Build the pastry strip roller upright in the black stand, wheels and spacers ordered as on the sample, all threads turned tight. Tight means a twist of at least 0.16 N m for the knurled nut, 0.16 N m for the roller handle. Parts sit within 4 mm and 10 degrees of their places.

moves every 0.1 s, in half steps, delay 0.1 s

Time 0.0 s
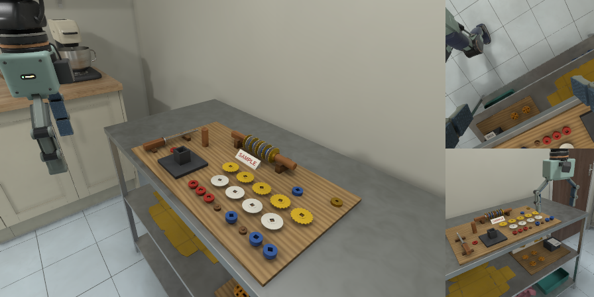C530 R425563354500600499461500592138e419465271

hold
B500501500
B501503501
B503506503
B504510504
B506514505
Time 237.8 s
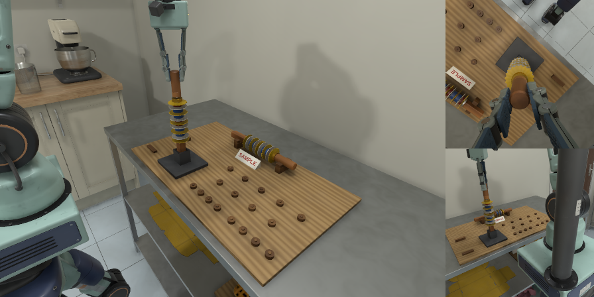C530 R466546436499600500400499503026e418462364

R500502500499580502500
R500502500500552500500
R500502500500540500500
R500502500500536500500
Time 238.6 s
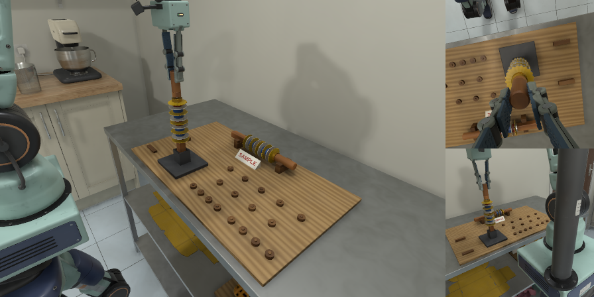C530 R466546436499600499445500584026e418462365

R500502500500606500500
R500502500500610500500
R500500500500612500500
R500500500500608500500
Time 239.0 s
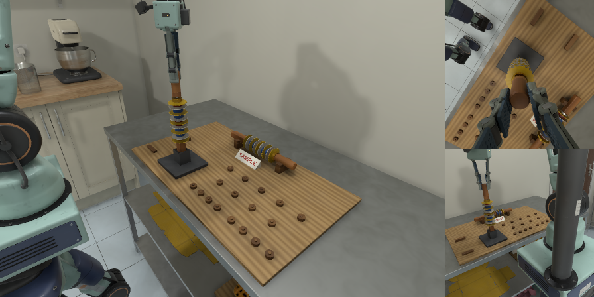C530 R466546436499600500524501597026e417462365

R500500500500608500500
R499500502500610500500
R500500500500608500500
R500500500500610500500
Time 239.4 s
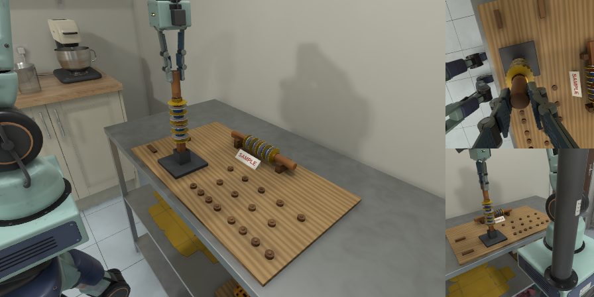C530 R466546436499600499588501548026e416462365

R500500500500610500500
R500500500500600500500
R500500500500562500500
R500500500500524500500
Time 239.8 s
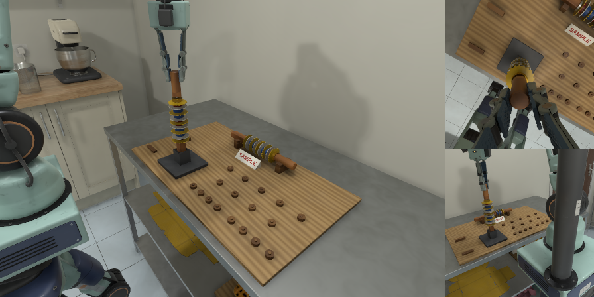C530 R466546436499600500599501485026e416462365

hold
hold
R500500500500500500510
hold
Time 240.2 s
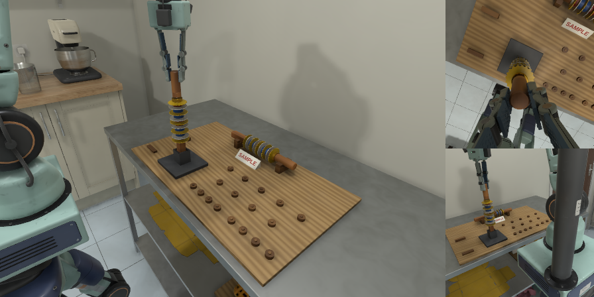C530 R466546436499600500598501481026e416462365

hold
hold
R500500500500492500500
R500500500500454500500
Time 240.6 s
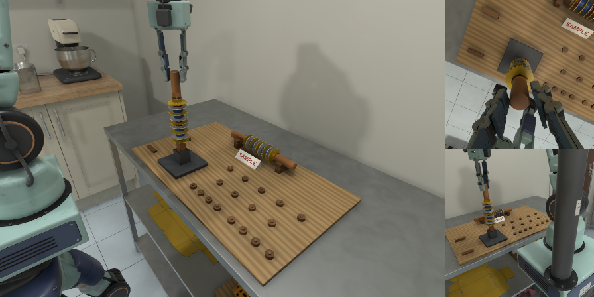C530 R466546436499600500598501481036e416462365

R500500500500414500500
R500500500500394500500
R500500500500392500500
R500500500500390500500
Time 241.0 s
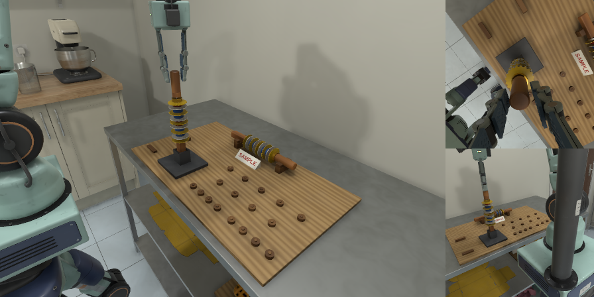C530 R466546436499600500585501552036e416462365

R500500500500388500500
R502500501500390500500
R500500500500390500500
R500500500500392500500
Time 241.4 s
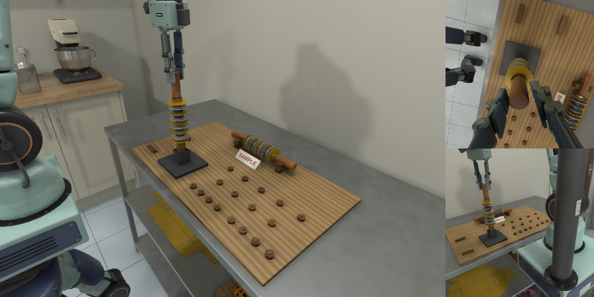C530 R466546436499600500528500596036e417462365

R500500500500390500500
R500500500500390500500
R500502500500392500500
R500500500500390500500
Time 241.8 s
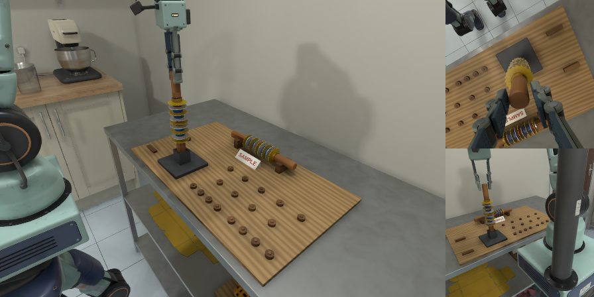C530 R466546436499600500448500586036e417462365

R500500500500392500500
R500500500500390500500
R500500500500390500500
R500500500500390500500
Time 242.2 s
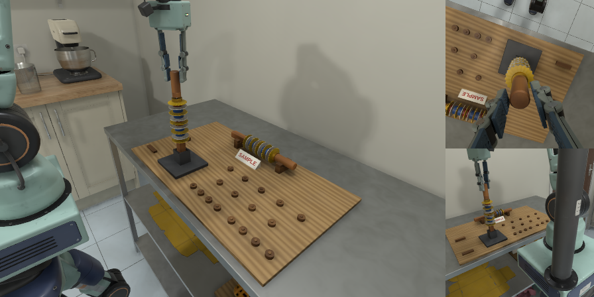C530 R466546436499600500400499509036e418462364

R500500500500392500500
R500500500500392500500
R500500500500390500500
R500500500500392500500
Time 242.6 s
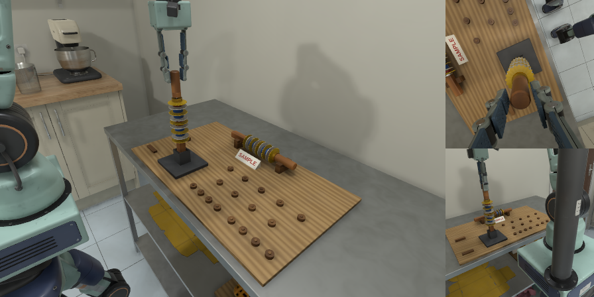C530 R466546436499600500419499441036e418462364

R500500500500390500500
R500500500500392500500
R500500500500392500500
R500500500500390500500
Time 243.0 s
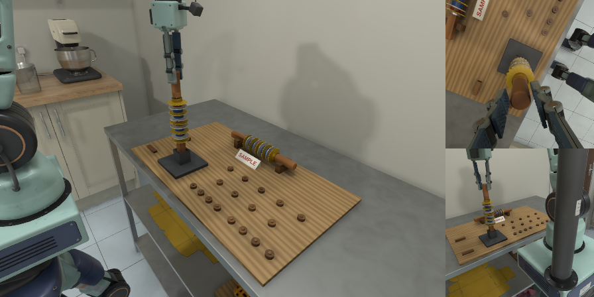C530 R466546436499600500499500400036e419462364

R500500500500398500500
R500500500502436501500
hold
R500500500500498500500
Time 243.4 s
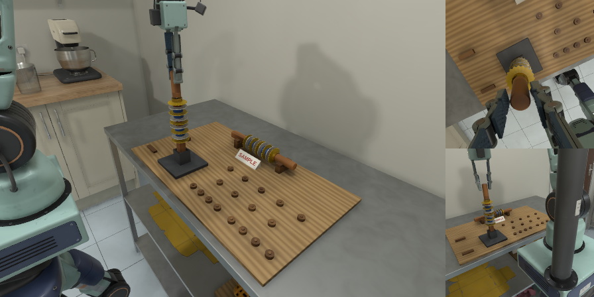C530 R466546436498600500546501411036e420462363

R499500502500500500485
hold
hold
hold
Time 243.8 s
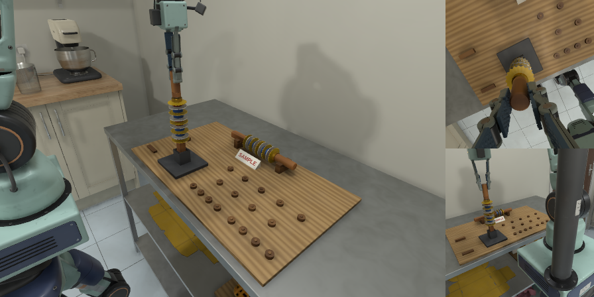C530 R466546436498600500546501411026e420462363

R500500500500502500500
R500500500500516500493
R500502500500534500504
R500502500498566499500
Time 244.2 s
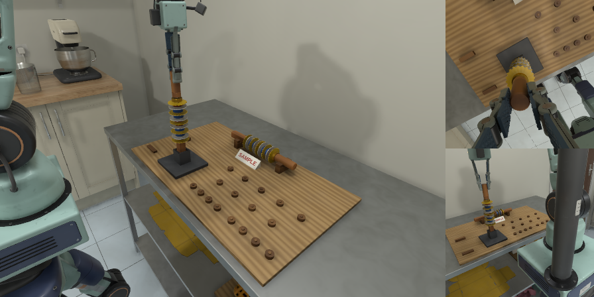C530 R466546436498600500535501406025e420462363

R500502500498594499500
R501502498500608500500
R501502498500608500500
R500502500498610499500
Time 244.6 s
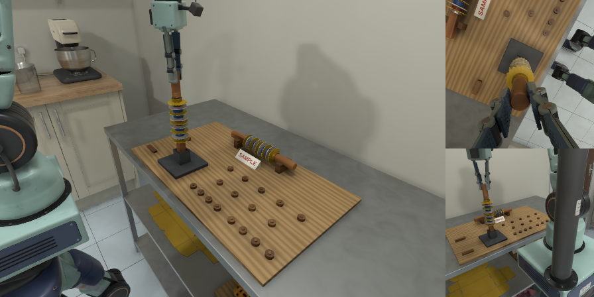C530 R466546436499600500470500405025e419462363

R499502502497610501500
R500502500499610502500
R500502500500608500500
R500500500500608500500
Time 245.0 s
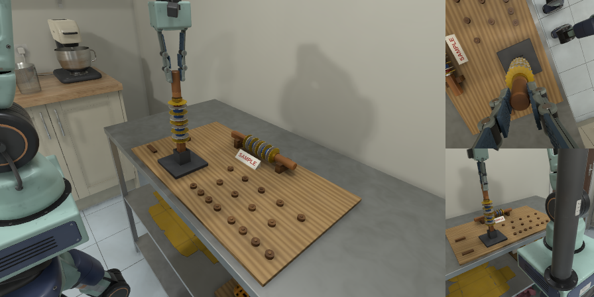C530 R466546436499600500409499458025e418462364

R500500500499608502500
R500500500499610502500
R500500500500608500500
R499500502500608500500
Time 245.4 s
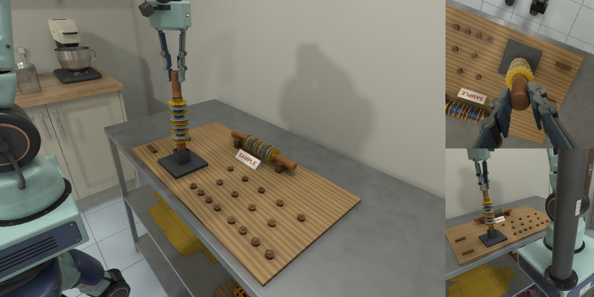C530 R466546436499600500408499538025e418462364

R500500500500608500500
R500500500500610500500
R500500500502610501500
R500500500502610501500
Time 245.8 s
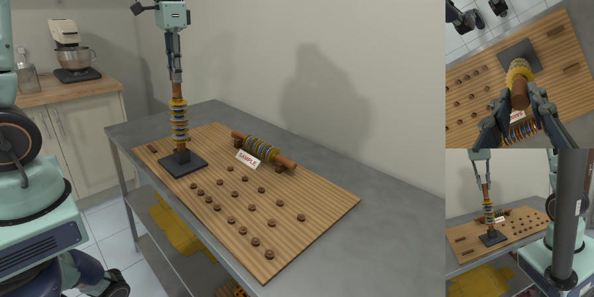C530 R466546436499600500476500597025e417462365

R500500500500608500500
R499500502500610500500
R500500500500608500500
R500500500500610500500
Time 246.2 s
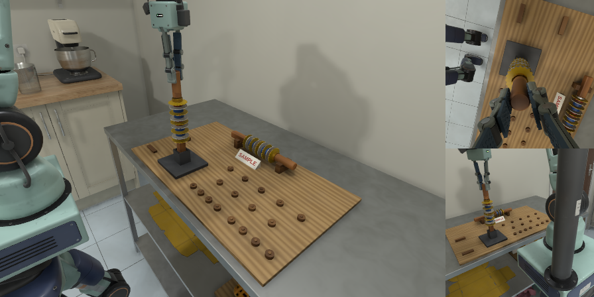C530 R466546436499600499555501583025e416462365

R500500500500608500500
R500500500500608500500
R500500500500602500500
R500500500500564500500
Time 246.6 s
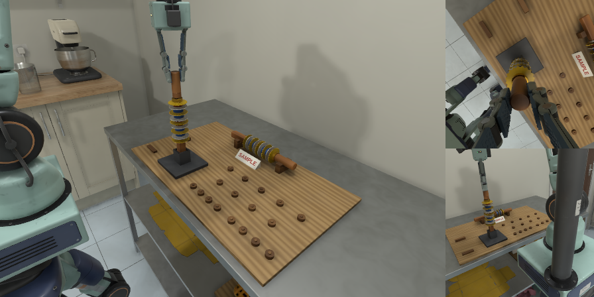C530 R466546436499600500598501519025e416462366

R500500500500524500500
hold
hold
R500500500500500500510
hold
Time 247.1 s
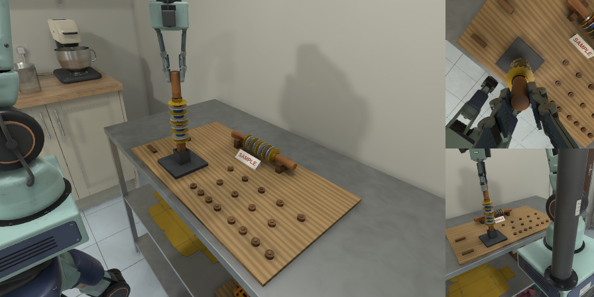C530 R466546436499600500600501509025e416462366

hold
hold
R500500500500492500500
R500500500500456500500
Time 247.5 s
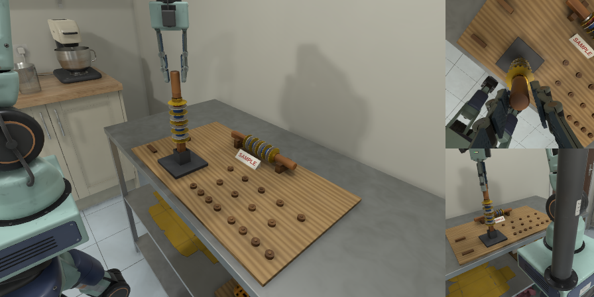C530 R466546436499600500600501509035e416462366

R500500500500418500500
R500500500500402500500
R500500500500398500500
R500500500502396501500
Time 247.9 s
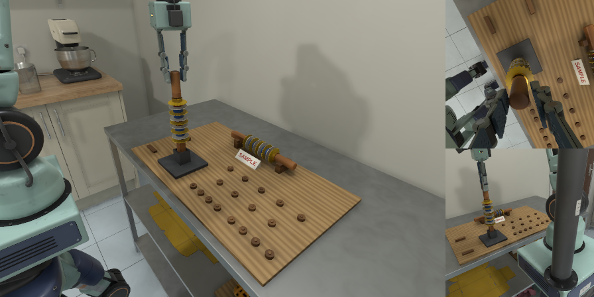C530 R466546436499600499583501556035e416462366

R501500498502396501500
R500500500500396500500
R500500500500396500500
R500500500500396500500
